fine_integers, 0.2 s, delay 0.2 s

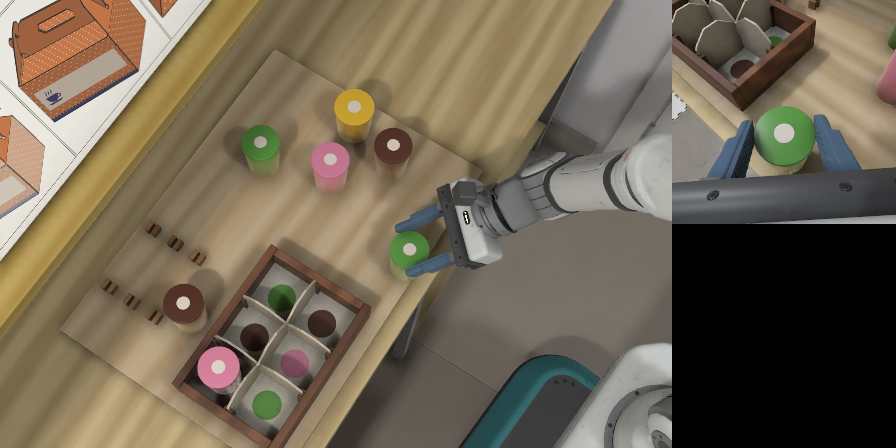R 486 5 90, 50 59 -63, 76 -65 0, 53. Base. Camera 313 392 1334, 21 -27 -94, -79 -62 0
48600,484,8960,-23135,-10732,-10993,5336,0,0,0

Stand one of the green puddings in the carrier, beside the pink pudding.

48594,987,11905,-23128,-10713,-10981,4542,-16,0,0
